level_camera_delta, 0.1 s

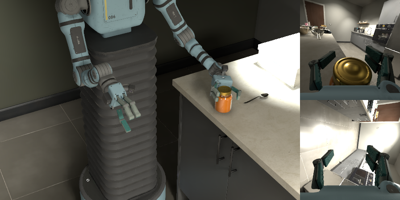R -80 973 1279, 47 46 -76, 27 -89 -37, 90. L 323 1087 1600, 9 -1 -100, -99 -14 -9, 95. Camera 1186, -1 57 82, 100 1 0

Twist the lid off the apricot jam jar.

R500500500500500500500 L500501500500500500513
